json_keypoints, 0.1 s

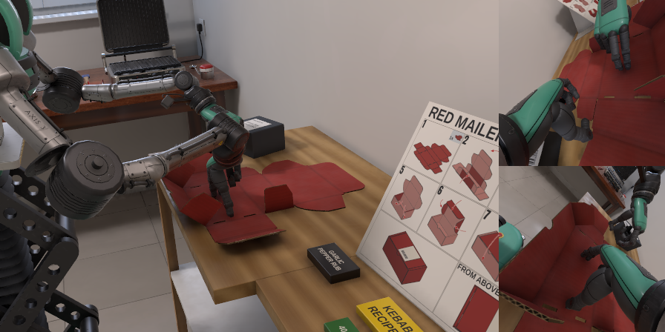R 453 -59 15, 8 2 -100, 1 100 2, 96, tips 16 -9 123, 24 103 125, 7 103 125, -10 40 66, -22 39 59. L 521 127 44, 8 -11 -99, -59 80 -14, 30, tips 16 -16 107, 16 -78 107, 6 -44 74, -10 -40 66, -22 -39 60. Base. Camera 199 -1184 543, 25 90 -36, 95 -30 -8
{"right": {"points": [443.4, -61.5, 135.0, 451.8, -117.2, 14.2, 453.2, -1.2, 16.6], "thumb": [15.6, -9.2, 122.7], "index": [24.1, 103.2, 124.8], "middle": [6.6, 103.4, 125.0], "ring": [-9.5, 39.7, 66.2], "little": [-21.6, 39.4, 59.0]}, "left": {"points": [511.4, 140.9, 162.8, 506.4, 147.1, 40.5, 535.5, 107.6, 47.4], "thumb": [16.2, -16.3, 106.8], "index": [16.0, -78.3, 107.5], "middle": [6.1, -43.6, 74.3], "ring": [-9.9, -40.2, 66.4], "little": [-21.6, -39.2, 60.0]}, "base": [0.0, 0.0, 0.000]}

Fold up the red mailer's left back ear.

{"right": {"points": [441.8, -61.5, 124.5, 448.8, -117.5, 4.4, 449.9, -4.0, 5.1], "thumb": [18.1, -6.4, 123.7], "middle": [7.7, 101.2, 126.2], "ring": [-9.5, 39.7, 66.3], "little": [-21.3, 39.5, 58.2]}, "left": {"points": [551.7, 143.2, 133.7, 545.7, 151.7, 11.6, 575.1, 111.8, 17.6], "thumb": [16.3, -16.4, 106.7], "index": [16.0, -78.4, 107.5], "middle": [6.1, -43.6, 74.6], "ring": [-9.8, -40.2, 66.8], "little": [-21.4, -39.2, 60.0]}}
